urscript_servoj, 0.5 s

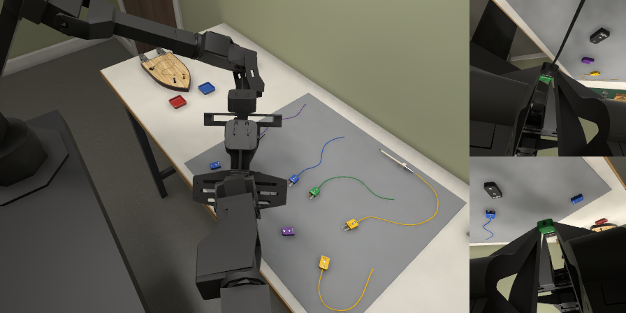R joints 60 52 54 -9 30 13, 427 133 95, 42 57 -70, -80 60 0, 15. L joints 22 41 75 44 82 -119, 449 162 93, -42 -58 -70, 80 -60 1, 15. Camera 243 -132 569, 34 52 -78, 83 -56 -1
servoj([1.0465, 0.9016, 0.9376, -0.1635, 0.5196, 0.2278]) # right
rq_move(196) # right
servoj([0.3815, 0.7164, 1.3009, 0.7755, 1.4291, -2.0714]) # left
rq_move(198) # left

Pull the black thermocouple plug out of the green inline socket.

servoj([1.0532, 0.9016, 0.9374, -0.1592, 0.5262, 0.2265]) # right
rq_move(236) # right
servoj([0.3185, 0.7274, 1.2572, 0.7534, 1.4767, -2.0750]) # left
rq_move(236) # left
